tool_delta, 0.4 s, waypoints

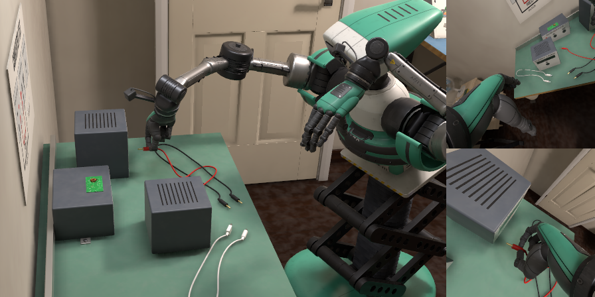R -160 857 1489, -9 95 -28, -24 26 94, 0, tips 17 35 106, 20 55 108, 7 45 63, -10 43 56, -22 42 51. L 264 657 1241, 0 100 0, 84 0 54, 96, tips 15 12 123, 21 -106 124, 4 -106 125, -13 -107 122, -28 -104 102. Base. Camera 1710, 2 49 87, 100 -5 0

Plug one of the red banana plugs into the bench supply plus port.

R507561494509502529500t502508496i500492495m500500500r500500501l500500500 L500500500500500500500
